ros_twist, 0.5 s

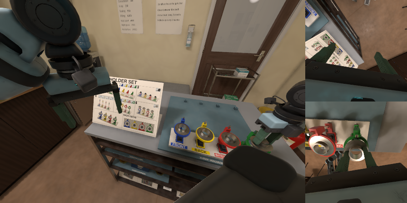R 188 -525 1003, -4 2 -100, -46 -89 0, 38. L 432 5 1161, 0 0 -100, 0 100 0, 110. Base. Camera 178 -40 1358, 72 -37 -59, -45 -89 0

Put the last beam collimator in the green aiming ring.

right_twist: {linear: {x: 0.003, y: -0.002, z: -0.018}, angular: {x: -0.01, y: -0.01, z: 0.00}}
right_gripper: {position: 0.030}
left_twist: {linear: {x: 0.000, y: 0.000, z: 0.000}, angular: {x: 0.00, y: 0.00, z: 0.00}}
left_gripper: {position: 0.110}
cmd_vel: {linear: {x: 0.000, y: 0.000}, angular: {z: 0.000}}
